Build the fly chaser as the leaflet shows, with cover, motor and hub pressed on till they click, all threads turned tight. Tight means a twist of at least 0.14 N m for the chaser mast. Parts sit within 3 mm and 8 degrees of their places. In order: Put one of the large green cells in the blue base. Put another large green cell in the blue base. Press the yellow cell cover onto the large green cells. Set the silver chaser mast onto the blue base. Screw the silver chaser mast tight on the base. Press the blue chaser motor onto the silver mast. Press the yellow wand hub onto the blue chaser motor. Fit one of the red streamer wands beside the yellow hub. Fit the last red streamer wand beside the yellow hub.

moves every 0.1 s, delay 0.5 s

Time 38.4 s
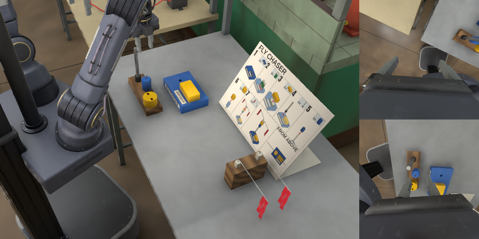C548 R472724554500600500584500554040e471635482 L410708595500600500569500427110e350626550

hold
hold
hold
L499499498
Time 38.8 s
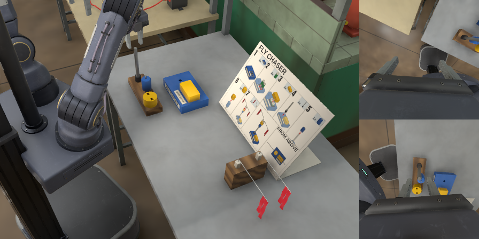C548 R466724557500600500583500556040e469636485 L410708595500600500569500427110e350626550

L499498498
hold
hold
hold
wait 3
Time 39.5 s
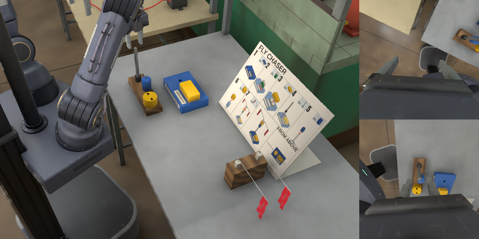C548 R466725557500600500583500556040e469636484 L410707595500600500569500427110e350626550

R500508499
R500518499
R501524499
R501524499
R500525499
R499524499
R499523499
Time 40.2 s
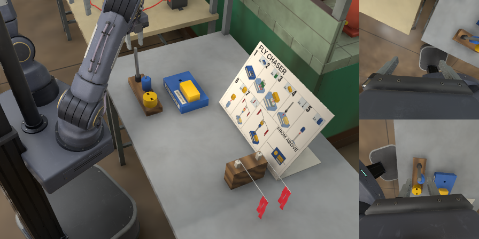C548 R466728557500600500583500556040e470637486 L410707595500600500569500427110e350626550

R500518499
R500510499
R500502499
hold
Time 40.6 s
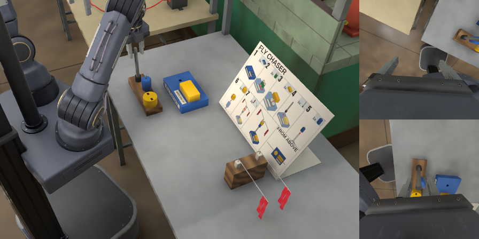C548 R466739557500600500583500556040e471640490 L410707595500600500569500427110e350626550

R500499498500500500460
hold
hold
hold
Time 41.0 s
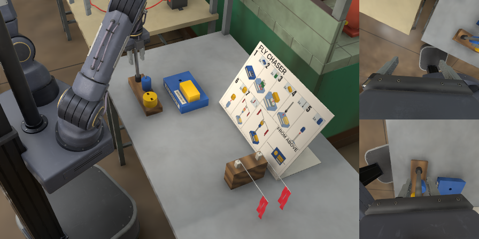C548 R466745557500600500583500556040e472641493 L410707595500600500569500427110e350626550

hold
hold
hold
hold
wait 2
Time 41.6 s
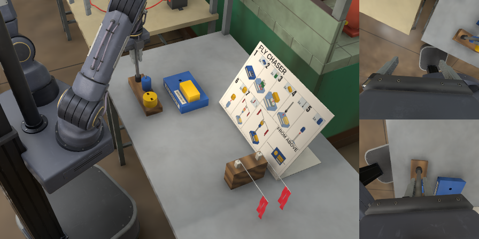C548 R466744557500600500583500556014e472641492 L410707595500600500569500427110e350626550

R499489499
R500478499
R504470499501496500500
R509468499501491500500
R518472498500484499500
R526477497500477499500
R533484497500470500500
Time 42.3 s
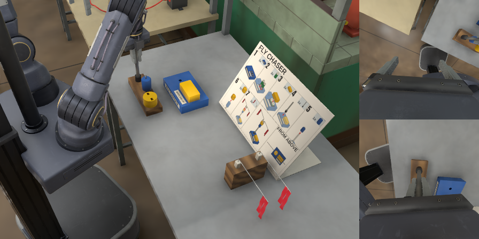C548 R466742557500600500583500556013e471640490 L410707595500600500569500427110e350626550

R537490497500466500500
R539495497500465500500
R538499497500465500500
R538501497500464499500
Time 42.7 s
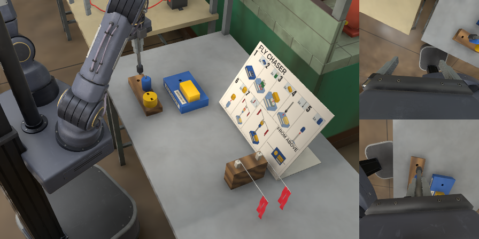C548 R472729557500600500572499570013e474638484 L410707595500600500569500427110e350626550

R538502497500464499500
R538505497500465500500
R536509496500467500500
R526513497501475500500
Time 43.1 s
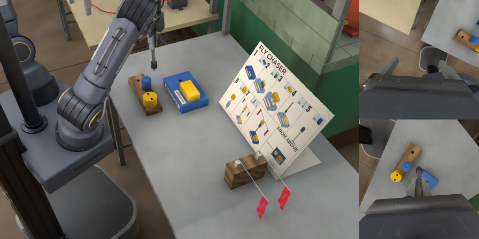C548 R488726556500600500530500595013e482642481 L410707595500600500569500427110e350626550

R515513498501485499500
R506508499500493499500
hold
hold
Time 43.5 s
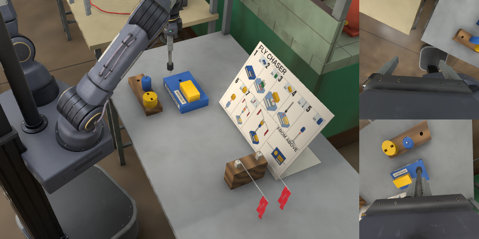C548 R504728555500600500478500598013e491649480 L410707595500600500569500427110e350626549

hold
hold
hold
hold
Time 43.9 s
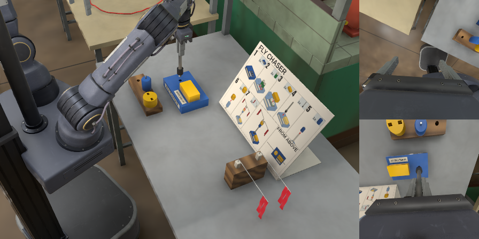C548 R511732554500600500459500591013e493652480 L410707595500600500569500427110e350626549

R500504500
R500509500
R500511500
R499509500
R499508499
R499508499
R499509499
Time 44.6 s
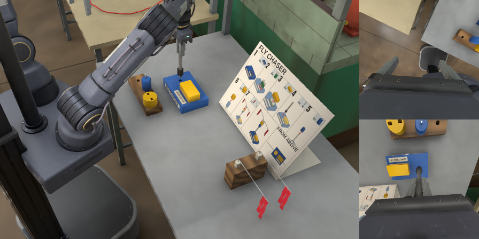C548 R511734554500600500459500591013e493652481 L410707595500600500569500427110e350626549

R500508499
R500504499
R499502499500500500500
hold
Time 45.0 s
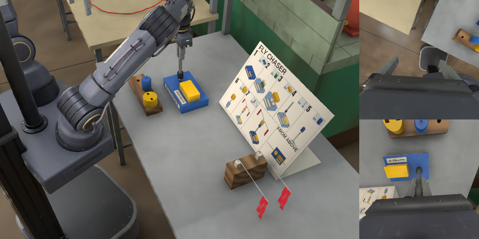C548 R511738554500600500459500591013e494654482 L410707595500600500569500427110e350626549

hold
R499502499500522500500
R499502499500544500500
R499502499500553500500
R499502500500553500500
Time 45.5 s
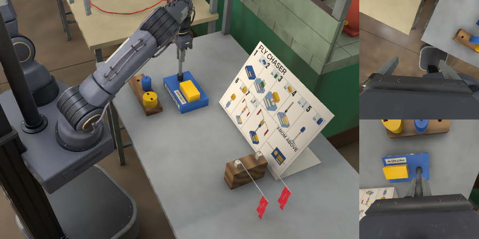C548 R511740554500600500459500591013e495655482 L410707595500600500569500427110e350626550

R499502500500554500500
R499502500501554500500
R500501500501554500500
R500501500500553500500
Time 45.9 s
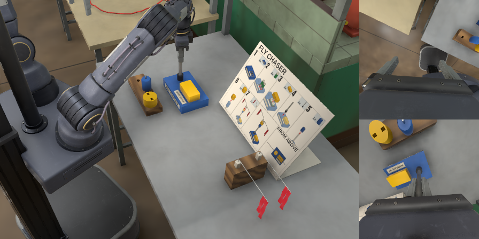C548 R511740554500600500508500600013e492652484 L410707595500600500569500427110e350626550

R500501500501553500500
R500501500501553500500
R500501500500554500500
R500501500501553500500
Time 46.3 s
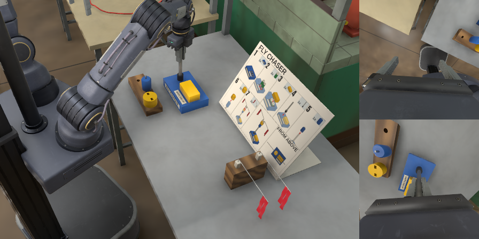C548 R511740554500600500577500564013e488650486 L410707595500600500569500427110e350626550

R500501500501553500500
R500501501500554500500
R500501500501554500500
R501501500501555500500
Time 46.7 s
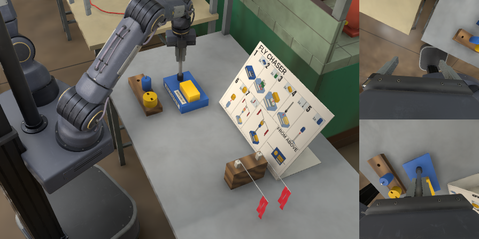C548 R510740554500600500600500491013e483647490 L410707595500600500569500427110e350626550

R501501500500554500500
R501500500501554500500
R501500500501554500500
R501500500500554500500
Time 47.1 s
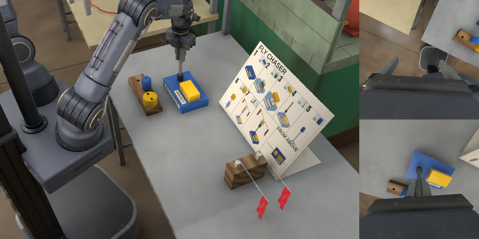C548 R510740554500600500564500423013e478645493 L410707595500600500569500427110e350626550

R501500500500554500500
R501500500501553500500
R501500500501553500500
R501500500500554500500
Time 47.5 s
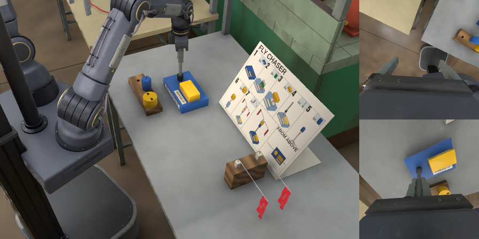C548 R510741554500600500490500400013e472645497 L410707595500600500569500427110e350626550

R501500499501553500500
R501500499501549500500
R500499500500532500500
hold
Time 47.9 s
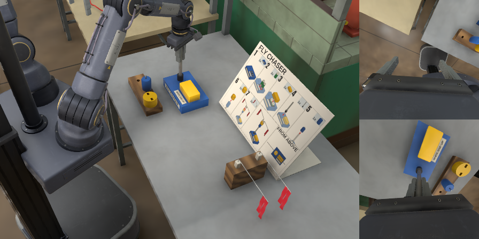C548 R510741554500600500422500437013e466645501 L410707595500600500569500427110e350626550

R500499499501502500500
hold
hold
R500500499501500500510
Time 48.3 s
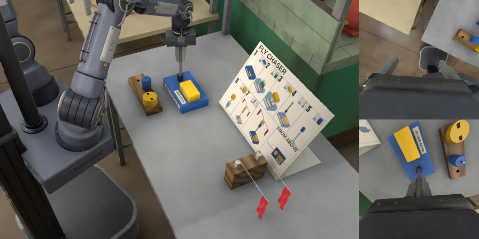C548 R510741554500600500400500498013e461646505 L410707595500600500569500427110e350626550

R500500499500500500509
hold
hold
hold
R500499499
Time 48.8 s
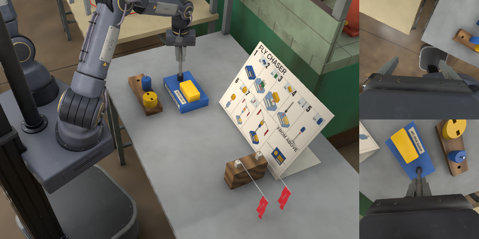C548 R510741554500600500400500500013e461646505 L410707595500600500569500427110e350626550

R500499499501496500500
R500499499501477500500
R500500499500457500500
R500499499500448499500
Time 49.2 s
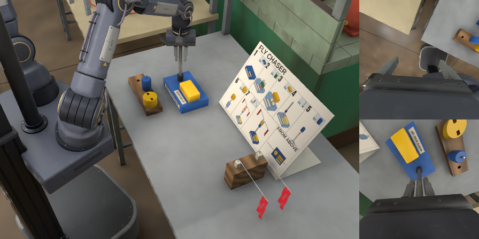C548 R511741554500600500400500500022e461646505 L410707595500600500569500427110e350626550

R499499499500446499500
R499499499500444500500
R500500499500445500500
R500500499500446500500
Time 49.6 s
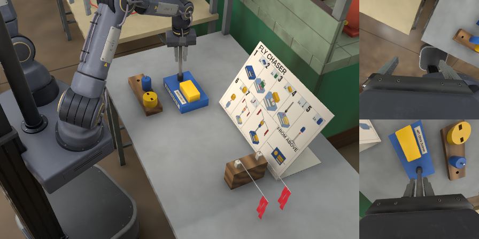C548 R511741554499600500406500467022e464645503 L410707595500600500569500427110e350626550

R499499498500446500500
R500499498500445500500
R500500499500446500500
R500499500500446500500
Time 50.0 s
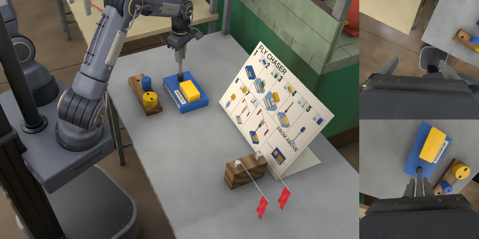C548 R511741555500600500460500408022e470645499 L410707595500600500569500427110e350626549

R499499499500446500500
R499499499500445500500
R499500499500445500500
R500500499500445500500
